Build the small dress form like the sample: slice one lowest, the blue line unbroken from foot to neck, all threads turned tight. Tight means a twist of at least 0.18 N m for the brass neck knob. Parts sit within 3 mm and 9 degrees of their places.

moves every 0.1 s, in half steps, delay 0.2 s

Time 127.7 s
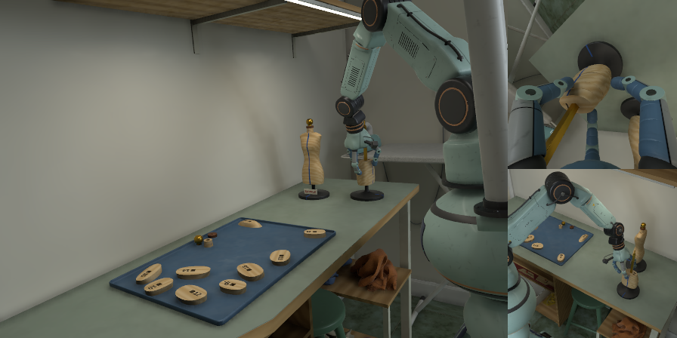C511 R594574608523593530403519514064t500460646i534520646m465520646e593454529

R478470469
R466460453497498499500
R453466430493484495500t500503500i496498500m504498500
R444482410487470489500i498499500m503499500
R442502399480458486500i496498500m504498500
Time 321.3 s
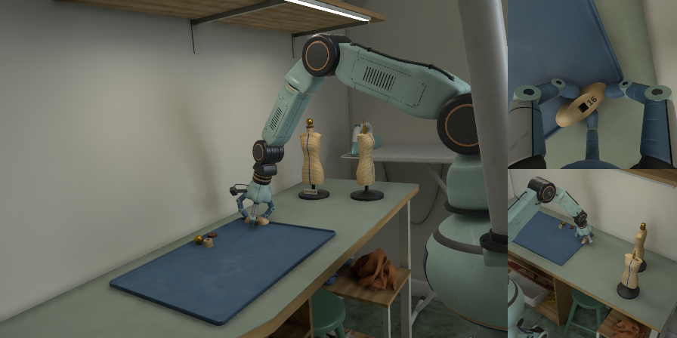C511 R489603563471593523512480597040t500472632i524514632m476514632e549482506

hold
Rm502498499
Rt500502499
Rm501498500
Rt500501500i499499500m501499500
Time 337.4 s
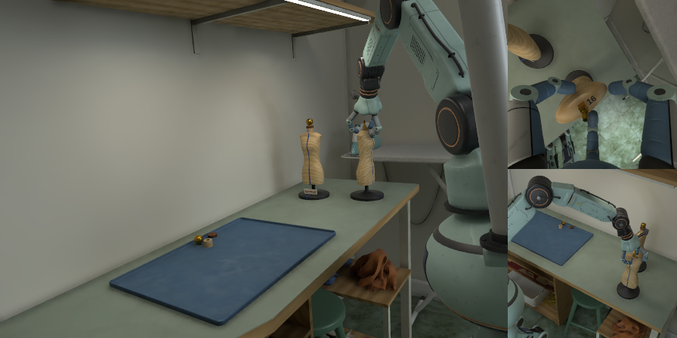C511 R601544618503591541598504483054t500465636i529517636m469519637e599455511

hold
Rm492501502
hold
Rm493501502
hold
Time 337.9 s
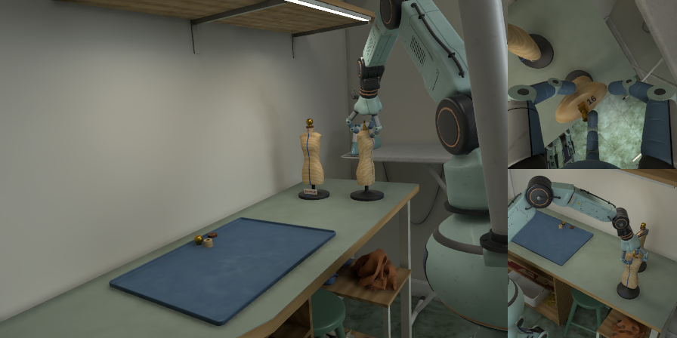C511 R601544617503591541598504483054t500465636i530517636m469518637e599455511

R501504502
R503496505
R505484509
R510464513
R512446514t500504497i495498497m507497495
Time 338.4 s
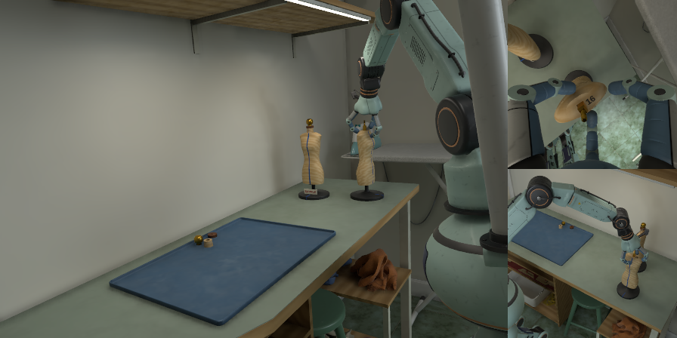C511 R601544618503591541598504483054t500465636i530517636m468518637e599456511

R500434493498498501500t500510497i492496497m515494494
R482434464497494499500i496498497m515494494
R460456438495492496500i496498499m505498497
R444482422494490494500i497498500m504498499
R434502420493488495500t500492503i497498499m502499499
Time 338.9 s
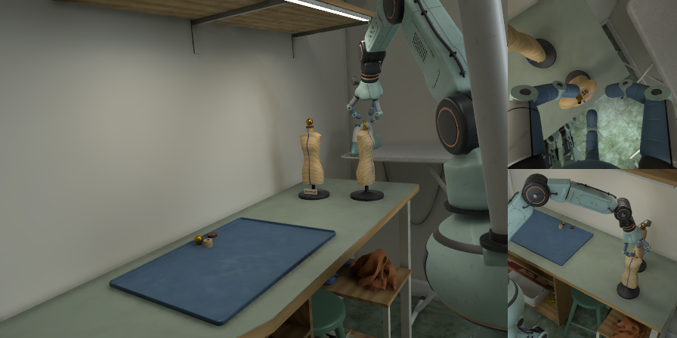C511 R601529616502591541599504485040t500473633i524514633m474514634e599451506

R428514426494490497500t500494502i496497498m505497498
R425526432492490498500t500502499i499500500m502499500
R422532436491488496500i500500501
R422538443491486496500
R420542449492486498500
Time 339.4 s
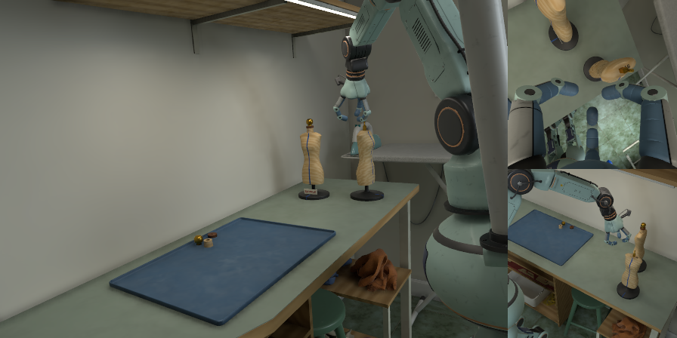C511 R585529597503593537600500493036t500469635i520512632m479512631e593443492

R418546450492486498500
R418546453491486496500
R419546454491486496500
R417546455492486498500
R417546455492486498500
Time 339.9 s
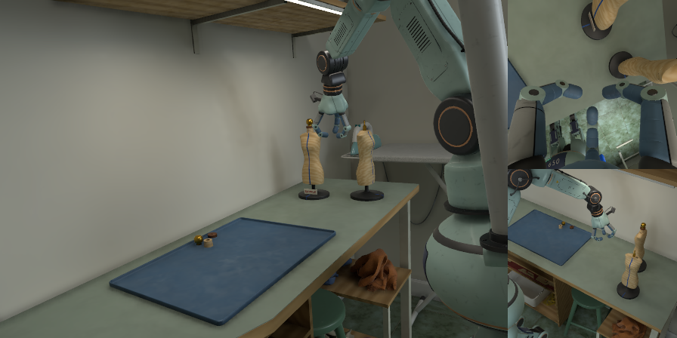C511 R563541582502595530600496507033t500475633i521512633m479512632e585443489

R417546455492484498500
R415544456492484498500
R415544456492486498500
R415542456493486500500
R416540454493484500500
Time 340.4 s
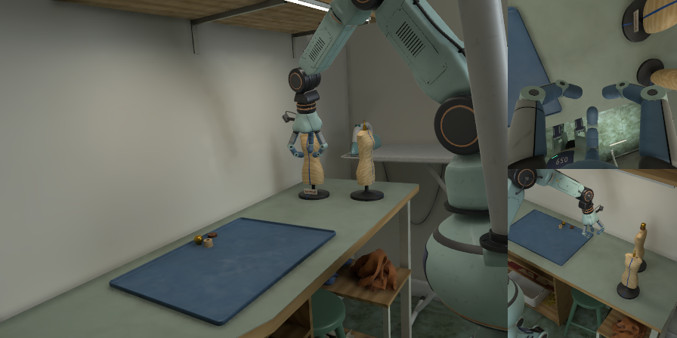C511 R538555568502597522597493522033t500475633i521512633m479512632e575448491

R416538454493484500500
R415536452490484499500
R412532451490486499500
R413530448493486500500
R413528448494486501500
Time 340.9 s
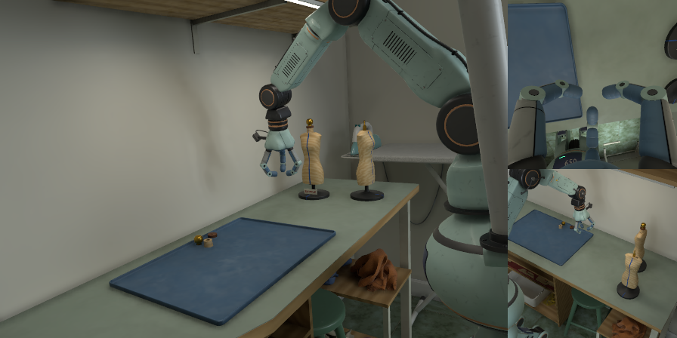C511 R514566555502599515593493537033t500475633i521512633m479512632e563456493

R415526447492486502500
R415526447493486500500
R415526445493486500500
R414528443494486501500
R416528446494488501500
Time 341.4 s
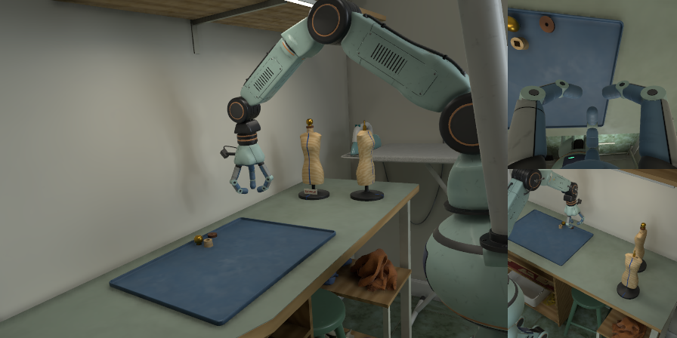C511 R490573540501600509587495549033t500475633i521512633m479512632e549466491

R416532446494488501500
R421536446494488501500
R428542451494490501500
R440544460495492503500
R460538474497494502500
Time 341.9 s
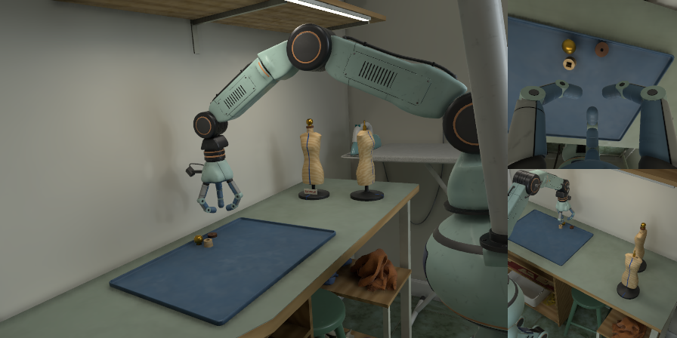C511 R467582524501600503580498559033t500475633i521512633m479512632e536480487

R478526485498496501500
R492512493
hold
hold
R503522501
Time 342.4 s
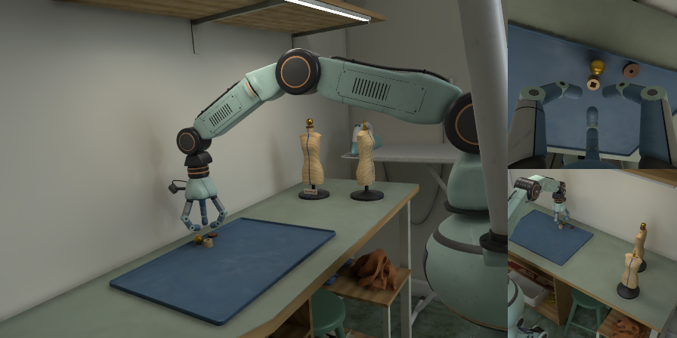C511 R457590517500600500577500563033t500475633i521512633m479512632e529492485

R504546502500498500500
R501552502
R501546502
R503534501
R500524500
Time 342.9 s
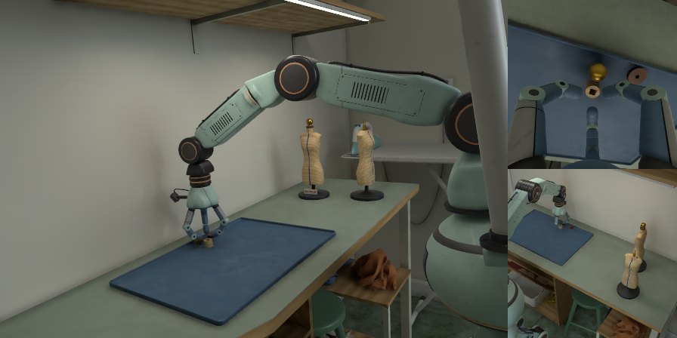C511 R458598518500600500577500564033t500475633i521512633m479512632e528496486

R500514500
R500508500
hold
hold
Rt500504500i495497500m504498500
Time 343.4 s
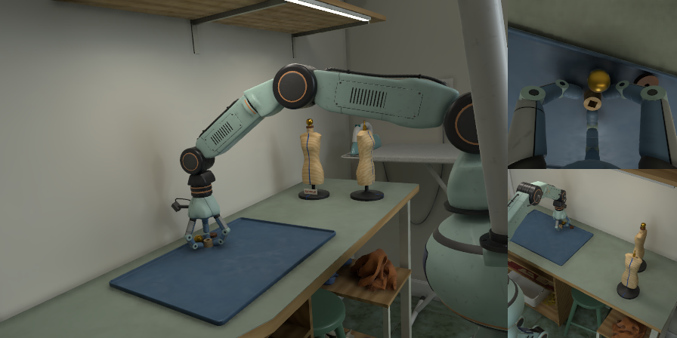C511 R458604518500600500577500564033t500475633i521512633m479512632e527499487

hold
Rt500504500m504498500
Rt500504500i495497500m504498500
Ri495497500m504498500
Rt500500499i498499499m501499499
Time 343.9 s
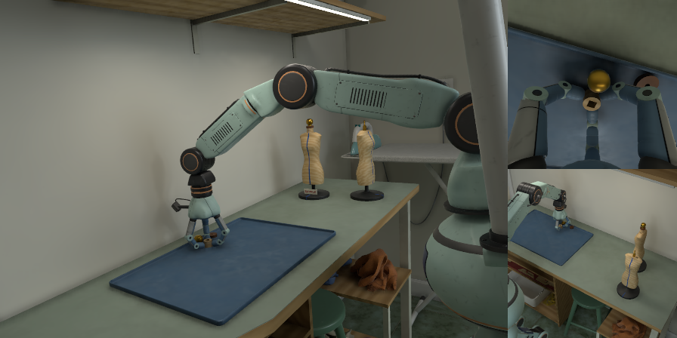C511 R458604518500600500577500564025t500479633i517510633m482510632e527499487

Rt500501497i496498496m504498497
Rt500502497m504497496
Rm504498497
Rt500502499
hold
hold
